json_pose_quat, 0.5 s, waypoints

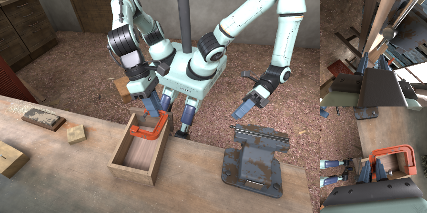R 391 209 180, 3 37 -93, 94 30 14, 17. L 162 402 61, 88 -27 -38, 46 33 83, 32. Camera 672 487 589, -52 -48 -71, -61 79 -9
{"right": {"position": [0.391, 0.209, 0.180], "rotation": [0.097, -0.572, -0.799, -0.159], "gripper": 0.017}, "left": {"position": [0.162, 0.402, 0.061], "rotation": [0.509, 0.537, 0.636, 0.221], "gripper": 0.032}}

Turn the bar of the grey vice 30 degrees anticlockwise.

{"right": {"position": [0.426, 0.163, 0.178], "rotation": [0.082, -0.559, -0.808, -0.169], "gripper": 0.000}, "left": {"position": [0.178, 0.421, 0.070], "rotation": [0.414, 0.599, 0.653, 0.207], "gripper": 0.035}}
